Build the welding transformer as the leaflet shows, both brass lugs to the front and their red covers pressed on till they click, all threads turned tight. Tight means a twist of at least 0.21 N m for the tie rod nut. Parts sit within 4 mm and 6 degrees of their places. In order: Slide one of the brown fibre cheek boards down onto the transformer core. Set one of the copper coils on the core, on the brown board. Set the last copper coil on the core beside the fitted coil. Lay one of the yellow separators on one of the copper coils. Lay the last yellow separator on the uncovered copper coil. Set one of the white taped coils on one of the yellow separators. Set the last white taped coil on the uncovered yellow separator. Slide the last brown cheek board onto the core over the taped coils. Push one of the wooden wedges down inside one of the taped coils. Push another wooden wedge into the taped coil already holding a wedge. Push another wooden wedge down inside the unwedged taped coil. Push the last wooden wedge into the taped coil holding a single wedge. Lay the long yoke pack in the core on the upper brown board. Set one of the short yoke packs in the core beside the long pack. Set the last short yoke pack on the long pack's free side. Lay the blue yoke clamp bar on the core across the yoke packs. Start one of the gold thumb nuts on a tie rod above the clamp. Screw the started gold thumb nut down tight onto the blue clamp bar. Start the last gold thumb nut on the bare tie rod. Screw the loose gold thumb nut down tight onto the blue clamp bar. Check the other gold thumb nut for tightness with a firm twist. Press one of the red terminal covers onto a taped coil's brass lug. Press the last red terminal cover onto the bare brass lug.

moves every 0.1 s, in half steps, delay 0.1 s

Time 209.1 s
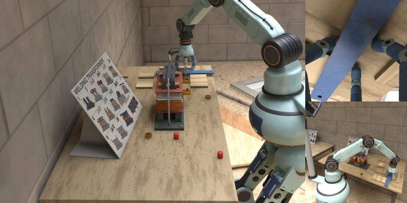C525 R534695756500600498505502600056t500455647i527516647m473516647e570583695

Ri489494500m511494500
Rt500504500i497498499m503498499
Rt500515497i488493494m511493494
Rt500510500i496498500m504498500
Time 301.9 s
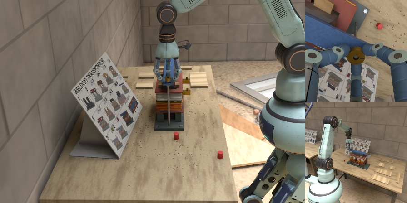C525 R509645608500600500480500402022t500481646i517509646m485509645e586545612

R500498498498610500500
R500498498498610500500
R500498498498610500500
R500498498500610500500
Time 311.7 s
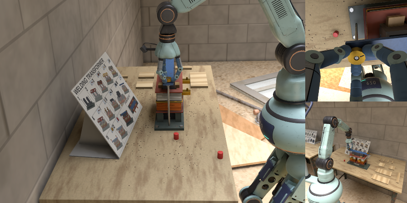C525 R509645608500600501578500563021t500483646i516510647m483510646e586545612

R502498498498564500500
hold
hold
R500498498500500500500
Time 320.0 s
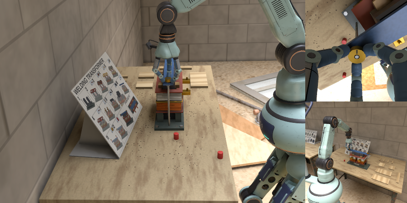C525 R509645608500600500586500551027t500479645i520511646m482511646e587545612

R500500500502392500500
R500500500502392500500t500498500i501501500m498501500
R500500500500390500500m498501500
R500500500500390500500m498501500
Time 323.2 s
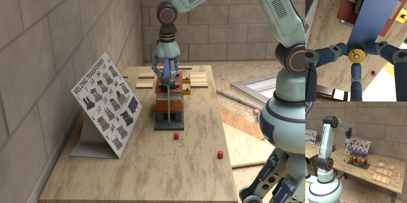C525 R509645608500600500598500481029t500478647i520512646m480511646e586545612

R500502500500508500500t500505500i496498500m504498500
R500500500500544500500i501500501
R500500500500584500500t500501500i497498499m502499500
R500500500500602500500t500509495i487492493m511492493
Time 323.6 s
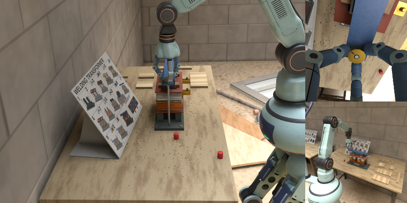C525 R509645608500600500591500459025t500481647i519511647m483510646e586545612

R500500500500606500500t500516491i478488487m519488487
R502500500500606500500t500517490i478488486m519488487
R502498500498606500500i479489487m518490489
R502498500498606500500t500516491
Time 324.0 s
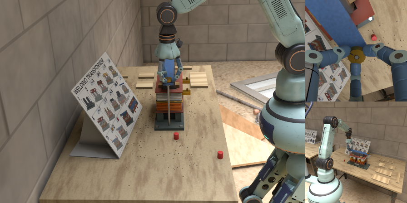C525 R509646608500600500525500403020t500482645i517510645m485507644e586545612

R502498500500604498500i480489488
R502496498500606498500m519491489
R502496498498608500500
R502496498498606500500
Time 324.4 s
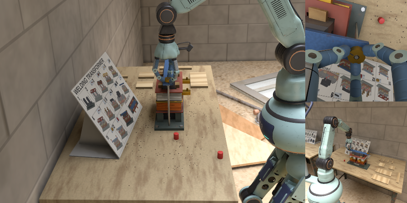C525 R509646609501600500457501410020t500482645i517509645m485508644e586546612

R502496498500606500500
R501496496500606500500
R501496496498606500500
R499496496498606500500
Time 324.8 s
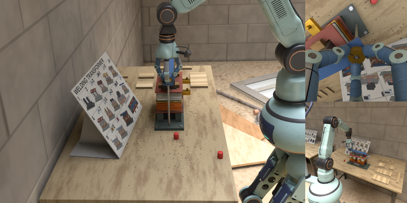C525 R509646609500600500405500467020t500482645i517509645m485508644e586545612

R499496496500604500500
R499496494500588500500
R499496494498572500500
R497496496498566502500
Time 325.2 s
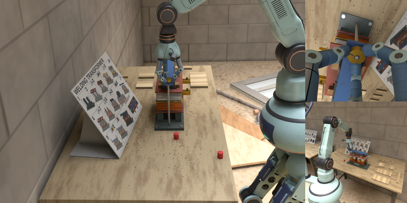C525 R509646609501600500407501537021t500482645i517509645m485509644e586545612

R497496496500564502500
R497496496500562500500
R495496497498562500500
R495496497498564500500m517488489
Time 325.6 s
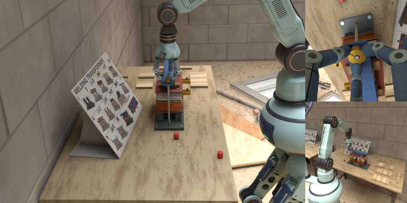C525 R509646609501600500438500579021t500482645i518509645m486509644e587545612

R495496497500562502500
R495496497500546502500i478492488m516487489
R498496498500530500500m517485488
R498496500500522500500i478495489m517483488
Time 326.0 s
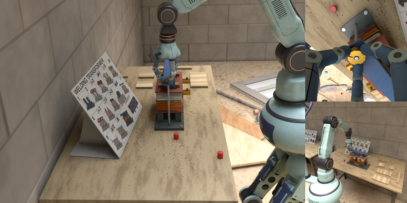C525 R509646608500600500470500595020t500483645i517506645m486512645e587545612

R498496500500520500500i478496489m516482488
R500496500500522500500i478498489m516481487
R500498500500522502500
R500498500500520502500i477499489m515479487
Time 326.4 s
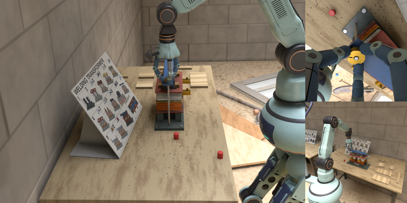C525 R509646608500600500483500598020t500483645i517505645m486513645e586545612

R500496500498522500500
R500498500498522500500t500515493i476501489m514478487
R500498500500522500500
R500496500500522500500i476502489m514477487
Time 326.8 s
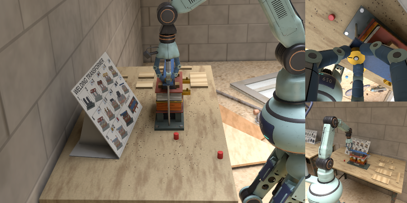C525 R509646608500600500500500600020t500483645i517505645m486512645e587545612

R500498500500522500500
R500498500500522500500i475502488m513476486
R500498500500522500500
R502498500500522500500i475503488m513475486
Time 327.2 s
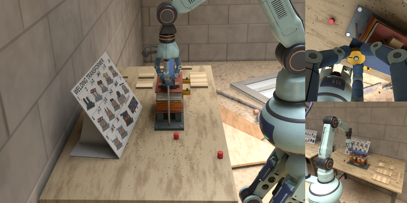C525 R509646608500600500515500599020t500483645i516506645m485512645e586545612

R500500500500494500500
hold
Ri476503489
hold
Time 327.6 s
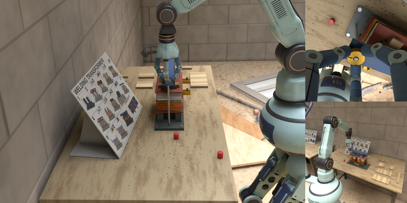C525 R508646608500600500512500599020t500483645i515508645m482509645e586546612

hold
R502500500500512500500t500515492i476501488m520478483
R502500500500524500500
R502500500500528500500t500516492i475501488
R502500500500526500500m520478484
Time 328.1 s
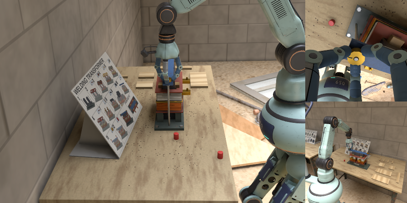C525 R508646608500600500522500598020t500483645i515508645m482509645e586546612

R502500500500518500500
hold
hold
R502500500500508500500
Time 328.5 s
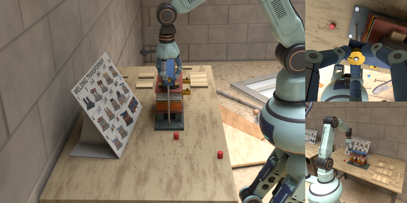C525 R508646608500600500531500595020t500483645i515508645m482509645e586546612

R502500500500512500500
R502500500500510500500
Rt500515492i475502488m520478483
hold
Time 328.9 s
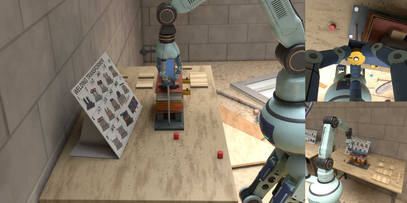C525 R508646608500600500535500594020t500483645i515508645m482509645e586546612

hold
R502498500t500508496i487499494m512490493
Rt500501500i499500500m501500500
R502498500t500498500i502501500m498501500
Rt500496500i503503500m496501500
Rt500492500i505505500m493502500
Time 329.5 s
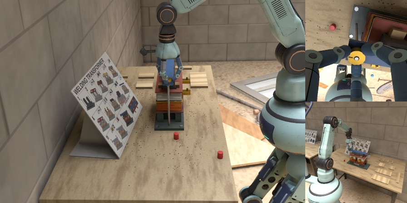C525 R509645608500600500536500593025t500481645i519508645m481511646e586545612

Rt500491501i506506501m493503501
Rm496503501
R500498500t500497501i502502501m499501501
R501482504
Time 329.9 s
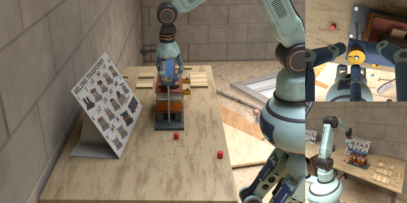C525 R509645608500600500536500593040t500472646i524514646m475514646e587545612

R501464510m501500500
R504460540500498500500
R507466578500496500500
R509472608500492500500
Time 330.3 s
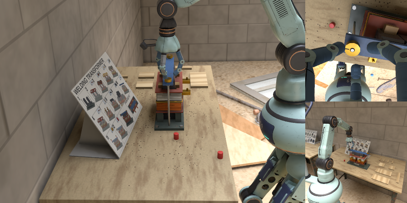C525 R509639614500600500535500594040t500472646i524514646m476514646e590544615

R511478622502490500500
R510482626502490500500
R506486628502488500500
R506494630502488500500
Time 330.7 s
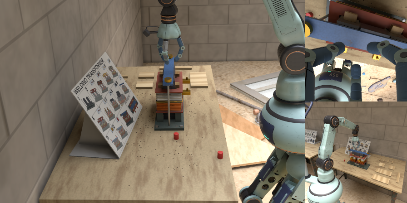C525 R511634641500600499528501596040t500472646i524514646m476514646e590544622

R508502628502490500500
R509512622502490500500
R508520614502492500500
R506528582
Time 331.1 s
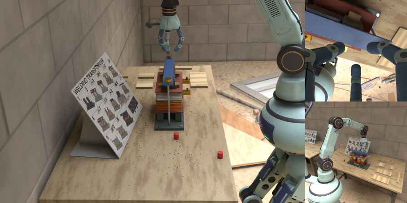C525 R513635668500600499520501598040t500472646i524514646m476514646e585548632

R504532546
R502524516
R501510504
hold
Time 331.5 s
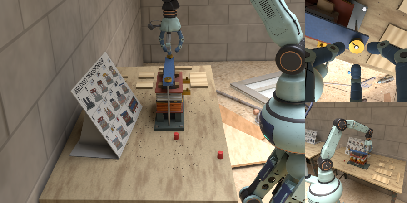C525 R513640677500600500520500598040t500472646i524514646m476514646e583549635

hold
R496512499t500502500i499499500m502499500
R493524495t500505499i493496498m507496498
R495528497t500501500i499500500m501500500
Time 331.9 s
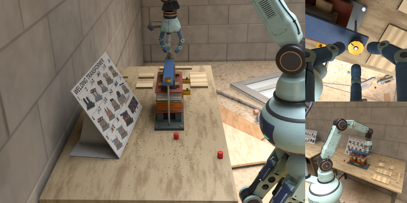C525 R513641677500600500520500598039t500472646i524514646m476514646e583550635

R498524498t500507497i490494496m509495496
R500514498t500499501i502501501m498501501
hold
Ri505503502
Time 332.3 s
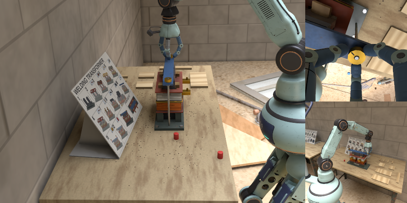C525 R512646677500600500520500598028t500478645i519511645m481511645e581551636

Rt500496501m497502501
Rt500503501i496498501m504498501
R500498500t500508500i492495500m509495500
R500496500t500504499i495497498m505497498
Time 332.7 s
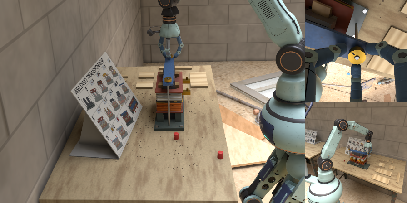C525 R513646677500600500520500598032t500477647i521512647m479512647e581551635

R500496500t500511495i486492492m515492492
Rt500515492i479488487m522488487
R500498500t500512495i484490492m515492492
hold
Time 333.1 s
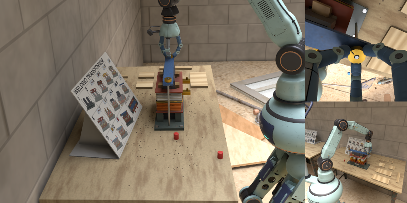C525 R513645677500600500520500598021t500482645i517510646m484509645e581551635

Ri485490492m513491493
Ri484490491m514491492
Rt500512494i484489491
Rm515491491
R500496498t500513494i483489490m516490491
hold
Rt500513493i482488489m517490490
Rt500514492i481487488m518489489
Rt500515492i480486487m519488488
Rt500516492i479486487m520487488
R500496498500510500500t500517491i477485485m522486486
R500496498500528500500t500518491
R500496498500540500500m522486485
